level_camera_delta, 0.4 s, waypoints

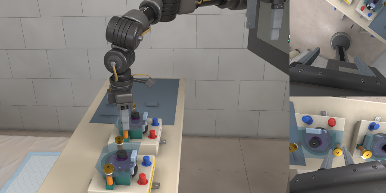R -84 516 930, 0 100 0, 18 0 -98, 31. L 283 221 853, 0 100 0, -18 0 98, 110. Base. Camera 623, -2 42 91, 100 4 0

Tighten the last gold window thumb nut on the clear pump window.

R501500500500395500500 L500500500 B500500500
